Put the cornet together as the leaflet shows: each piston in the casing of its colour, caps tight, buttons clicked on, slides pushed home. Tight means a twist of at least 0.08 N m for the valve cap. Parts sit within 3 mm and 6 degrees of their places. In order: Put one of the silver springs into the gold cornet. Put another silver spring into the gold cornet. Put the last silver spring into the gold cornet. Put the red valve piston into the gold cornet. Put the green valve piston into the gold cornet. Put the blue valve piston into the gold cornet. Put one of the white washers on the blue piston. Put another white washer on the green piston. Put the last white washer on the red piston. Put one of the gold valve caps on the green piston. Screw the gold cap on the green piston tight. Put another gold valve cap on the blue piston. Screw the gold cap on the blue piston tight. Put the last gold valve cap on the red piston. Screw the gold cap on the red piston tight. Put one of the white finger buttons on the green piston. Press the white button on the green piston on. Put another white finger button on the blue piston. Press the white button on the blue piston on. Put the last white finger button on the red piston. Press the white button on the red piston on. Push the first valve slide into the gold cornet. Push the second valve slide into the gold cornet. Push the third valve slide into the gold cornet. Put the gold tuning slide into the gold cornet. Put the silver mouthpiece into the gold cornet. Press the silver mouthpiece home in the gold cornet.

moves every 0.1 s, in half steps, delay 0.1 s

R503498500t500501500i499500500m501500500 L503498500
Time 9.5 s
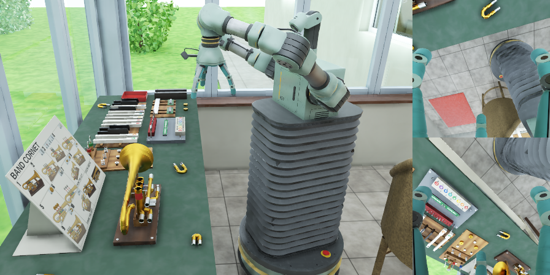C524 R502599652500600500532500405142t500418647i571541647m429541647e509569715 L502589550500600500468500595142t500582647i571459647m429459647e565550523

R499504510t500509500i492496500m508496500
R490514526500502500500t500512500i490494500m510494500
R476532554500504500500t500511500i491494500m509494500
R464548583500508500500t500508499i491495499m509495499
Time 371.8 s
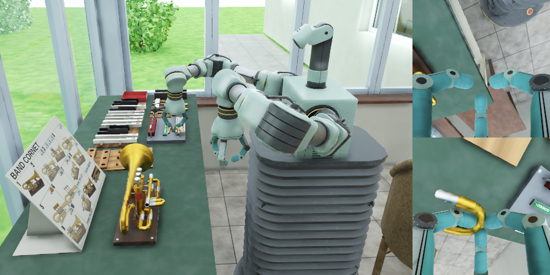C524 R465650595493599516497484599012t500484632i511507632m488506632e509593643 L515625484500600501598500521026t500521633i518490633m482490633e540568418

R504598381503498497500
R505592392503500497500
R505582419
R502570449e484556446
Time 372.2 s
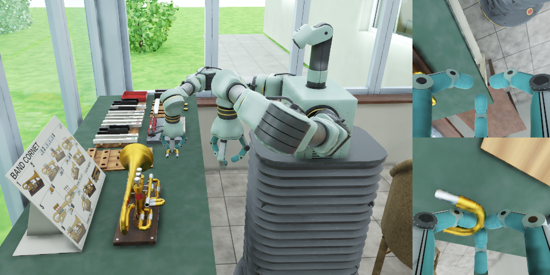C524 R465666575496598518496482598012t500484632i511507632m488506632e500603627 L515625484500600501598500521026t500521633i518490633m482490633e540568418

R503556476500500500500e494550471
R502542491t500505496i498496498m501497498
Rt500502499i499499499m500499499
R502510501t500499500i501500500m499500500
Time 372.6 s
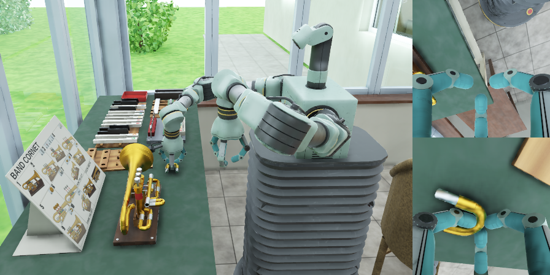C524 R465677568496598518496482598012t500484632i511507632m488506632e499611620 L515625484500600501598500520026t500521633i518490633m482490633e540568418

Rt500498500i502501500m498501500
Rt500496500i503502500m497502500
Rt500496500i504502500m496502500
Rt500496500i506503500m495503500
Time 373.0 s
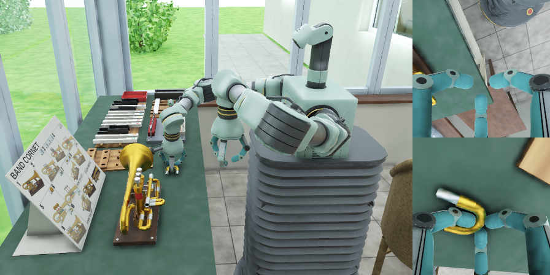C524 R465678568496598518496482598016t500482632i512508632m486507632e499612620 L515625484500600501598500521026t500521633i518490633m482490633e540568418

hold
Ri504502500m497502500
hold
hold
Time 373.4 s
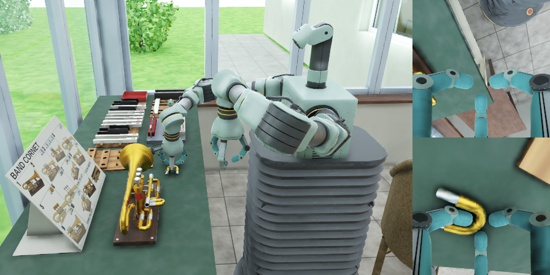C524 R465678568496598518496482598027t500478632i518511632m481510632e499612620 L515625484500600501598500521026t500521633i518490633m482490633e540568418

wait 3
R502496501500498500500
R500496503494486498500
R497494503488474495500
R495494503481466494500
R493494502478462491500
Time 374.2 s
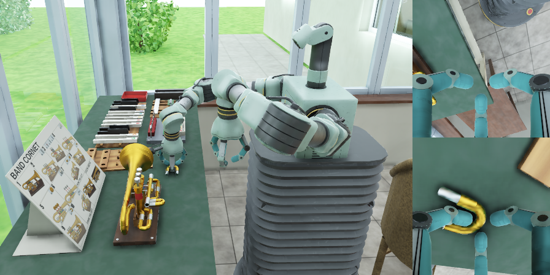C524 R464678568496599516490484598028t500478632i519511632m481510632e499612621 L515625484500600501598500521026t500521633i518490633m482490633e540568418

R494496500478460491500
R494498500478460491500
R494500500478460491500
R494502500480464493500
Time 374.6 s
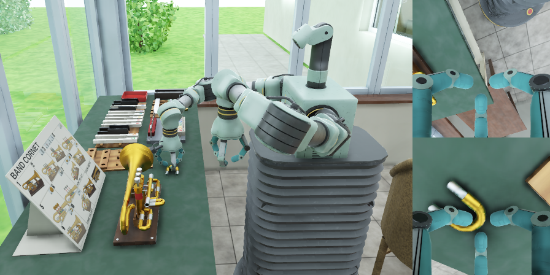C524 R463678568499600503467497594028t500478632i519511632m481510632e501613626 L515625484500600501598500521026t500521633i518490633m482490633e540568418

R497502500487474494500
R500500500493486496500
hold
hold
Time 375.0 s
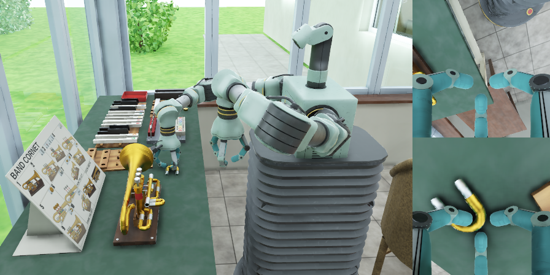C524 R462679568503600494452507588028t500478632i519511632m481511632e502614628 L515625484500600501598500521026t500521633i518490633m482490633e540568418

hold
R502500501500504500500
R500504500500506500500t500505500i497498500m503499500
R500506500t500506500i496498500m504498500
Ri496498500
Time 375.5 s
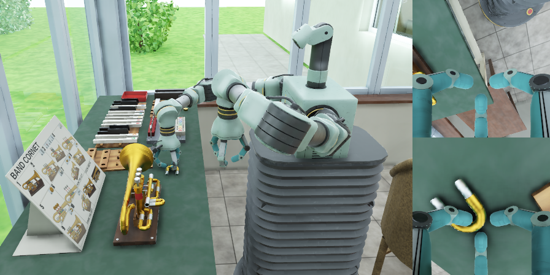C524 R462679568504600494453507588027t500479632i519511632m481510632e502615628 L515625484500600501598500521026t500521633i518490633m482490633e540568418

Rt500504500i496498500m504498500
Rt500503500i496497500m504498500
Rt500498500i496497500m499500500
Rt500500499i498499499m502499499
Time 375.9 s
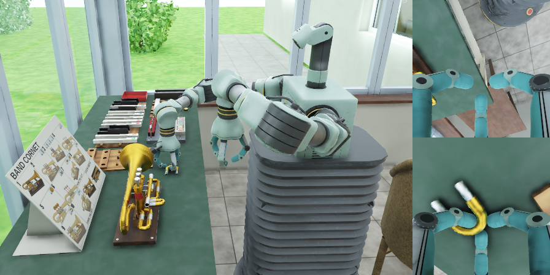C524 R462680567504600494454507588017t500484633i514509633m485509633e502615628 L515625484500600501598500521026t500521633i518490633m482490633e540568418

Rt500503497i496498496m504497496
Rm505497497
Rt500503498i499498498m503498498
Rt500503499i499498499
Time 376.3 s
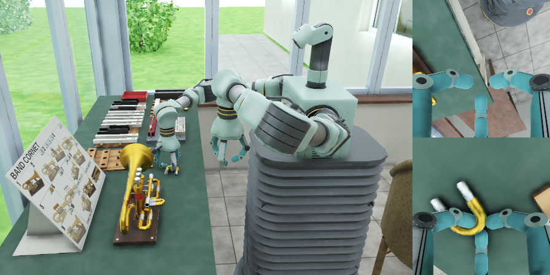C524 R462680567504600494454507588015t500484632i512508632m486508631e502615628 L515625484500600501598500521026t500521633i518490633m482490633e540568418

Ri499497499
Rt500504499i498497499m501498500
Rt500504498
hold
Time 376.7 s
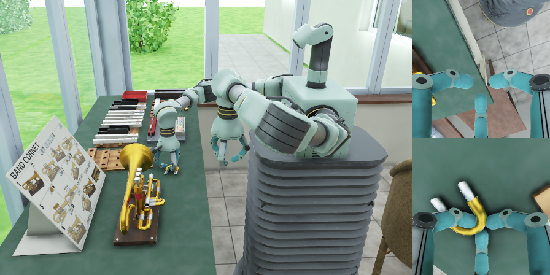C524 R462680567504600494454507588014t500484632i512508631m488508631e502615628 L515625484500600501598500521026t500521633i518490633m482490633e540568418

R504488501i498496498m502497499
R509472502
R524446506
R549422511
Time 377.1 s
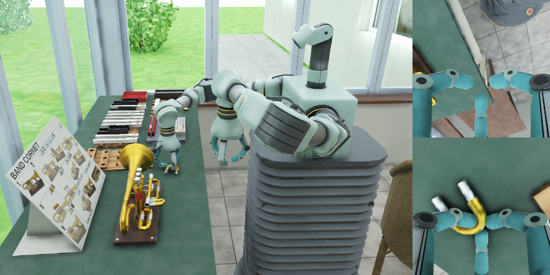C524 R462679567504600494454507588014t500484632i512508632m488508632e502614628 L515625484500600501598500521026t500521633i518490633m482490633e540568418

R575402518
R592386523e522446554
R602378526500500500500t500505497m501496498
R605374526i497496498
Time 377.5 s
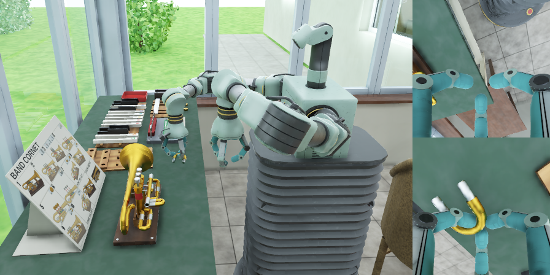C524 R472664570503600494454507588014t500484632i512507632m488508632e504606635 L515625484500600501598500521026t500521633i518490633m482490633e540568418

R608374526t500506496i497495497m502495497
R609374524m503495497
R609374524
R608374523t500505497
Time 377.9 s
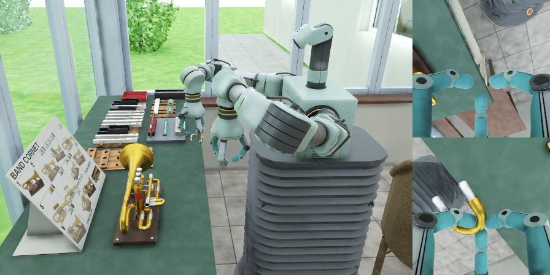C524 R487646573502600494454507588013t500484632i512507631m487507631e509595644 L515625484500600501598500521026t500521633i518490633m482490633e540568418

R605376523
R601382522
R588398521
R570418517e517460507
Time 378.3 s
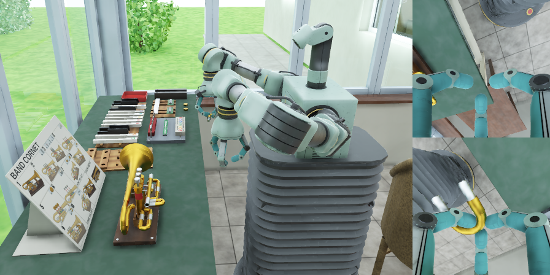C524 R506624577502600494454507589013t500484632i512507631m488507631e514583648 L515625484500600501598500521026t500521633i518490633m482490633e540568418

R549444511
R527468505
hold
hold
